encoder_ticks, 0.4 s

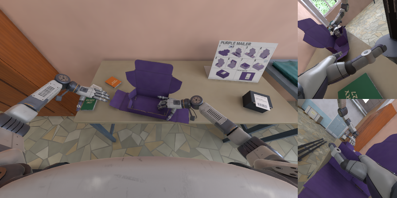R joints 21 40 -41 89 111 -52 -86, 472 -105 779, 11 49 -87, 8 86 50, 7, tips 108 60 59, 19 80 126, 2 83 127, -13 77 122, -43 128 77. L joints 47 55 -55 62 115 -81 -99, 519 381 812, 0 -11 -99, 4 99 -11, 96, tips 123 -18 42, 27 -144 96, 5 -153 102, -18 -145 97, -38 -123 85. Torso joints 700. Base. Head 0 54. Camera 119 0 1402, 59 0 -81, 0 -100 0
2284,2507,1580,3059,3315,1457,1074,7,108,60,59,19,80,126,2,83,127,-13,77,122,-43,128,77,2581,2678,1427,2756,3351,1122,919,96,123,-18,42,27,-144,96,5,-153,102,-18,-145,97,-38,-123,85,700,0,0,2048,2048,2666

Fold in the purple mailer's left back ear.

2290,2500,1566,3041,3299,1457,1083,10,108,60,59,26,88,124,8,80,123,-13,77,122,-35,120,89,2651,2582,1371,2811,3240,1188,1095,96,123,-18,42,27,-146,93,5,-153,102,-18,-145,97,-39,-123,85,699,0,0,2048,2046,2665
